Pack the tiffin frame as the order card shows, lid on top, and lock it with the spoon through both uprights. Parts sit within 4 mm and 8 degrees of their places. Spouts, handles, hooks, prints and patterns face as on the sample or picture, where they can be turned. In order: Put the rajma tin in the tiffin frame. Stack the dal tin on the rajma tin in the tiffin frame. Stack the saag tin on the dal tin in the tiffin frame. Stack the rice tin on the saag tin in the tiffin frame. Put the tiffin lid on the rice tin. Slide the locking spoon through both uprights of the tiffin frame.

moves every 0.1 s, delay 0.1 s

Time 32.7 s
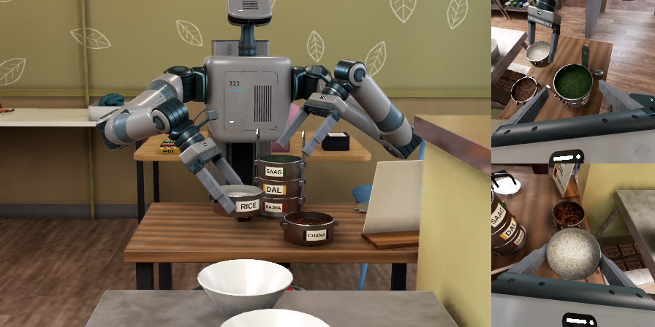C512 R499592609562576479468500405117e406562689 L534570664439574471457500590128e622574728

R521438536500520499500 L539472513503491501500
R521439536500520499500 L535490509504485502500
R521439536501520499500 L532503505506480503500
R520440537500520499500 L530511503506478503500
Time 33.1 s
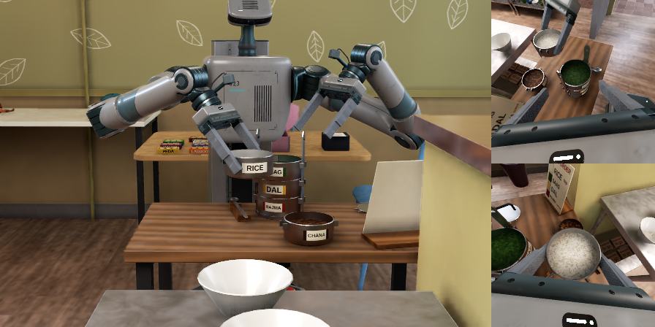C512 R505573621555575465447499415117e402553688 L546564667442574466445496583128e631571733

R520440538500521499500 L530514502506477503500
R522446542500521499500 L530517502506477503500e514513521
R526455548500522499500 L529517502506477503500
R528470553500522500500 L529518502507478503500
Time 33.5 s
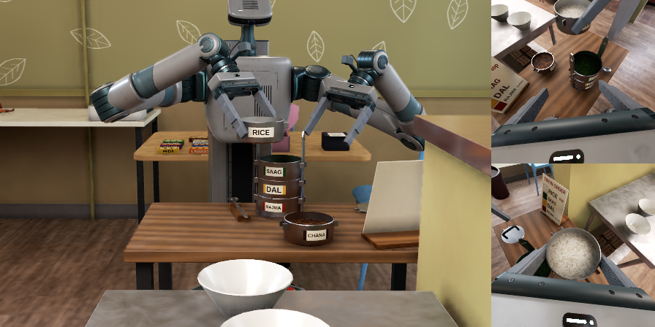C512 R513555634545575452428500431117e408542685 L556570668450575457425488565128e636574741

R530484557500522500500 L530517502507477503500
R528495553500519500500 L530518503507477503500
R524501546501516500500 L530518503506477503500
R516503533501511500500 L530518503506477503500
